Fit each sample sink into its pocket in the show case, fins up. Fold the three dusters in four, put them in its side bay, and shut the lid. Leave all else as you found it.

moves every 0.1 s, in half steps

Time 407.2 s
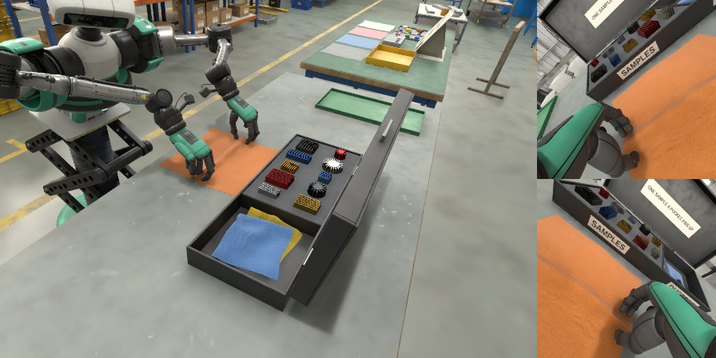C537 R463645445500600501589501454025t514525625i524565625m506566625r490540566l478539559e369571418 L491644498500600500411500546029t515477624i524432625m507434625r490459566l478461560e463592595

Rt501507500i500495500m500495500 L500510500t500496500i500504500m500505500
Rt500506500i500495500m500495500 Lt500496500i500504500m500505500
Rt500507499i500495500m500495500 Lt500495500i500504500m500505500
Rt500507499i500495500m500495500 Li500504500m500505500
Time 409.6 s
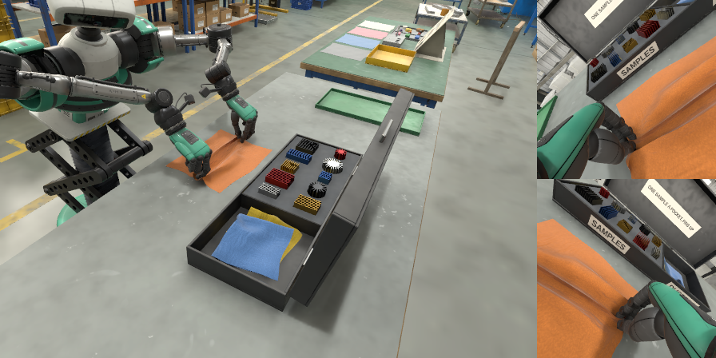C537 R463645445499600500589501454000t516540625i525551626m506549625r490542557l478541551e369571418 L490644498500600500411500546000t516461625i523449626m506454625r490459558l479460553e463592595

hold
R499504499r500501499 L500500500r499499499l500499499
R500490500500500500500 L500488500l500499499
R501472499 L503472500r500499499
R501456499 L503456500r500499499
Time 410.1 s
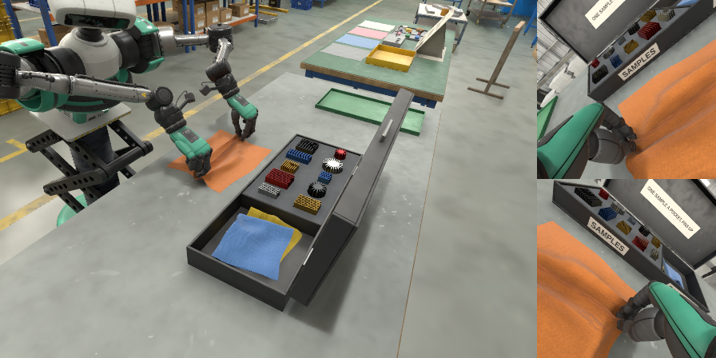C537 R463643445499600500589501454000t516540625i525551626m506549625r490543556l478542551e368570418 L491641498499600500411499546000t516461625i524449626m506453625r490458556l478459551e463591595

R503450497499500499500 L504452499500500497500
R509452495 L509452495
R514456492499500499500e498484507 L514456492499500499500
R519456491499500496500e501482510 L519458491499500499500
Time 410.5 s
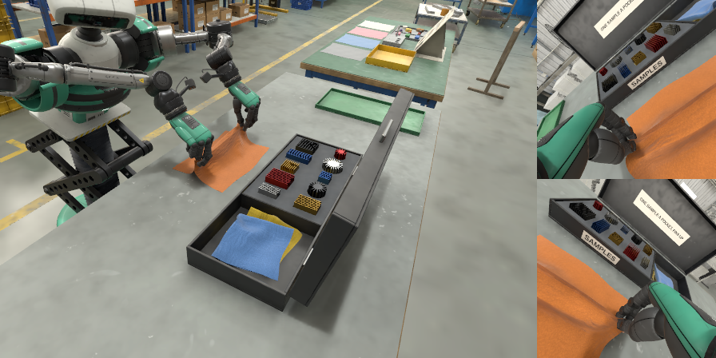C537 R465632444500600500589500454000t516540625i525551626m506549625r490543556l478542551e367567419 L493631497501600500411501546000t516461625i524449626m506454625r490457556l478459551e463588594

R519456491 L519456491499500496500
R517456492497500497500 L517456492
R519458491497500497500 L517456489499500499500e499482487
R520458489 L520458489497500497500e498476489
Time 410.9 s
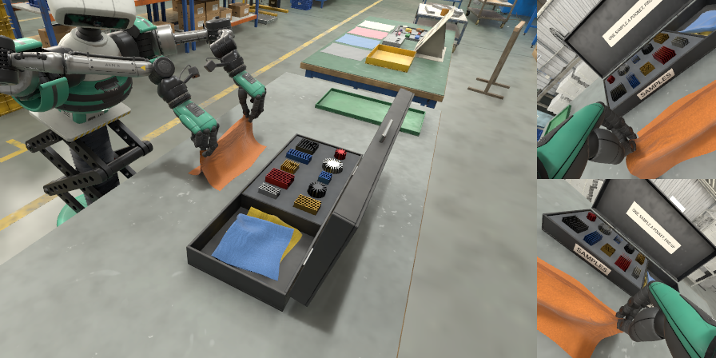C537 R469623442503600498589497454000t516540625i525551626m506549625r490543556l478542551e367564421 L497622495503600499411503546000t516461625i524449626m506454625r490457556l478459551e463585592

R522460488500500497500 L523460489e499482484
R523464487499500496500 L524464488
R527468485 L527468485499500496500
R532472484497500497500 L532470484
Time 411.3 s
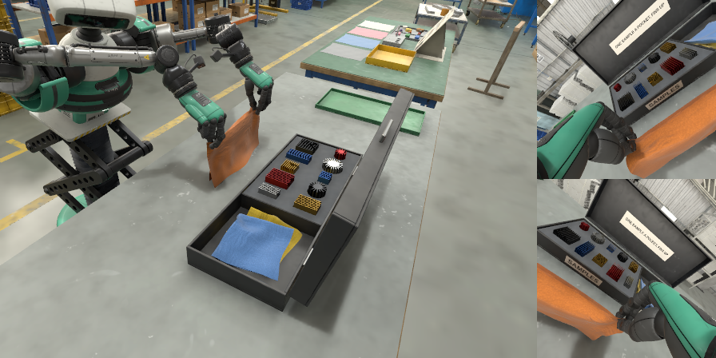C537 R475615439505600498589495454000t516540625i525551626m506549625r490543556l478542551e370563422 L502614492505600498411505545000t516461625i524449626m506454625r490457556l478459551e462582588

R535474481 L533474483
R537476481500500497500 L536476483497500497500
R536480480499500496500e522496515 L536480483
R533484483 L533484483
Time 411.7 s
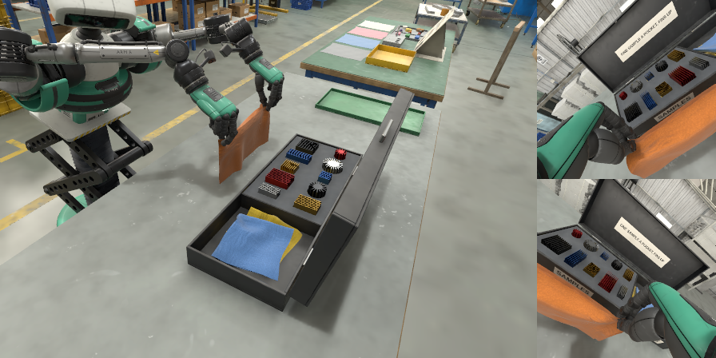C537 R483610435506600497589493455000t516540625i525551626m506549625r490543556l478542551e375563425 L510609488506600497411507545000t516461625i524449626m506454625r490457556l478459551e463580582

R526486487 L526486487500500497500
R519490491 L519490491
R512494495 L513492493
R504496496 L506496497499500499500
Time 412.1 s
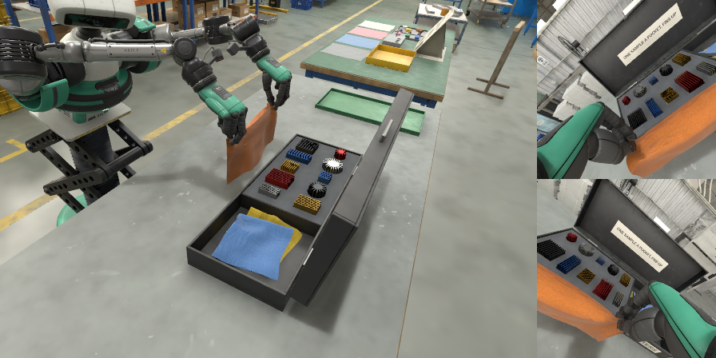C537 R487608433507600496589492455000t516540625i525551626m506549625r490543556l478542551e378564427 L515606486507600497411508545000t516461625i524449626m506454625r490457556l478459551e463580578

hold
hold
hold
hold
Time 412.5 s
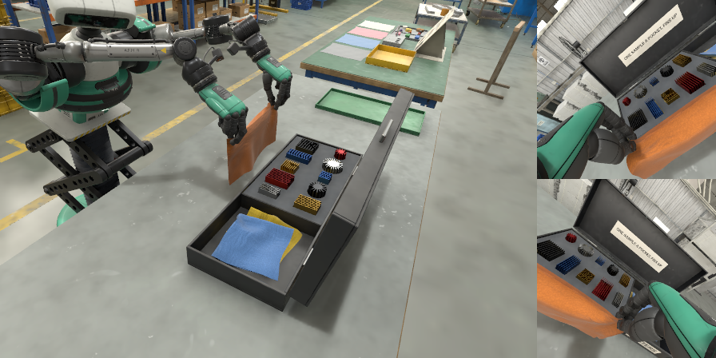C537 R487608433507600496589492455000t516540625i525551626m506549625r490543556l478542551e378564427 L515606486508600496411509545000t516461625i524449626m506454625r490457556l478459551e463580578

hold
hold
hold
hold
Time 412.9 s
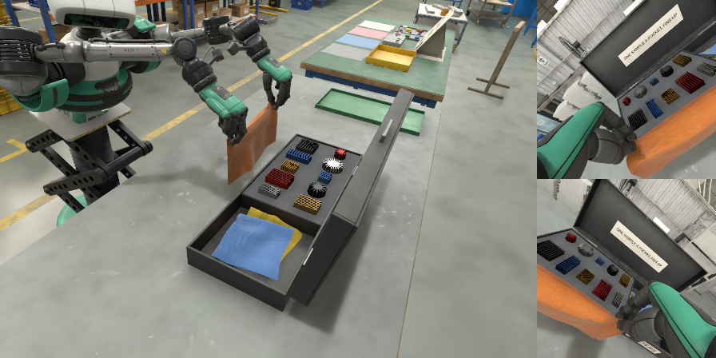C537 R487608432507600496589492455000t516540625i525551626m506549625r490543556l478542551e378564427 L515606486508600496411509545000t516461625i524449626m506454625r490457556l478459551e463580578

hold
hold
hold
hold
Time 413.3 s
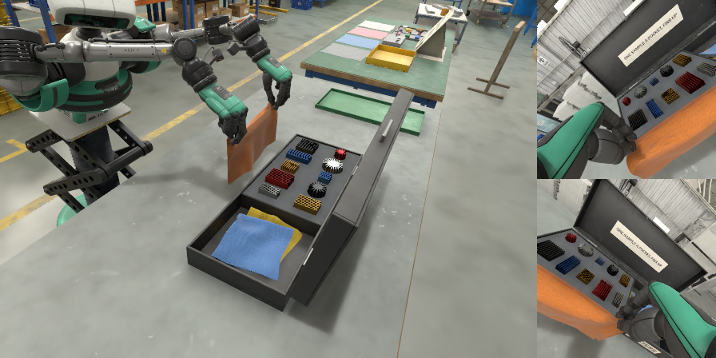C537 R487608432507600496589492455000t516540625i525551626m506549625r490543556l478542551e378564427 L515606486508600496411509545000t516461625i524449626m506454625r490457556l478459551e463580578

hold
R499500501 L499498501
R491500505 L491498505
R480498511 L480498511
R467496517 L467498517e498492527
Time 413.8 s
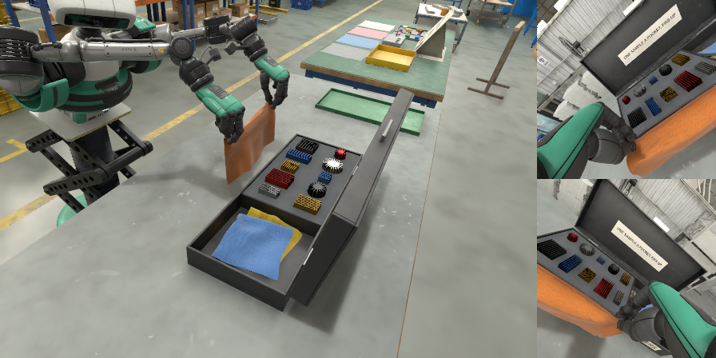C537 R485608434507600496589492455000t516540625i525551626m506549625r490543556l478542551e377563426 L512606487508600496411509545000t516461625i524449626m506454625r490457556l478459551e463580580

R460498521499500499500 L458498520
R455500523 L455498523
R455498523e465488489 L455498523
R455498523e468486492 L455500523
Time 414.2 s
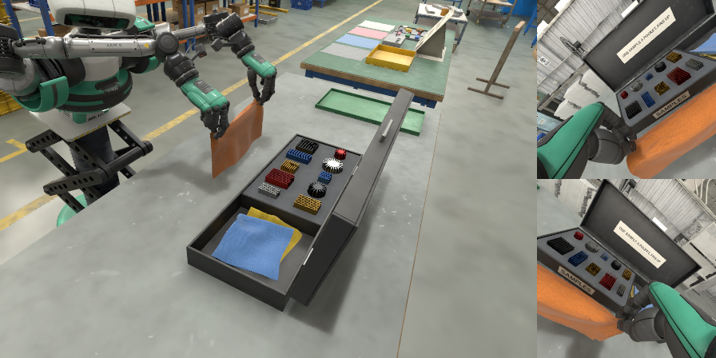C537 R475607439508600496589491454000t516540625i525551626m506549625r490543556l478542551e369561424 L503606492508600496411509545000t516461625i524450626m506454625r490457556l478459551e462579587

R455498523e468490492 L457500524
R455498523 L457498524
R457500524 L457500521
R458498523 L457498521
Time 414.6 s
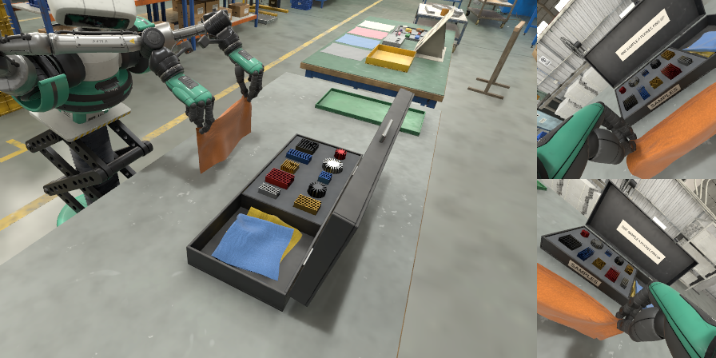C537 R466607444508600496589491454000t516540625i525551626m506549625r490543556l478542551e362560422 L493606497508600496411509545000t516461625i524450626m506454625r490457556l478459551e461579593

R455498523e475514482 L455498523
R455498523500500500500 L455498523500502500500
R455500523 L455500523
R457500524e478510488 L457500524
